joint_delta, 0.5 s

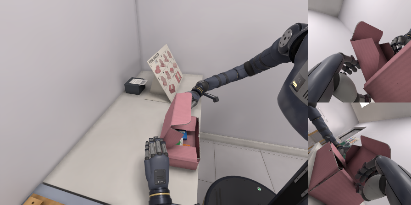R joints 9 53 -36 105 147 -36 -123, 448 -120 86, 45 65 -60, -3 69 72, 7, tips 11 40 122, 21 62 125, 4 62 125, -13 62 121, -27 65 109. L joints 9 18 -3 79 126 -71 -106, 515 127 91, 41 -84 -36, -2 39 -92, 65, tips 14 -6 124, 21 -87 125, 4 -86 125, -12 -87 121, -26 -83 111. Torso joints 684. Base. Camera 412 461 543, 25 -79 -56, -96 -28 -4

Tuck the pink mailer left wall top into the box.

R569596409618336607670583t512448499i500524500m500525500r500524500l499522500 L317546556740444593524499t501498500i500500500m500500500r500500500l499496499 B500500500
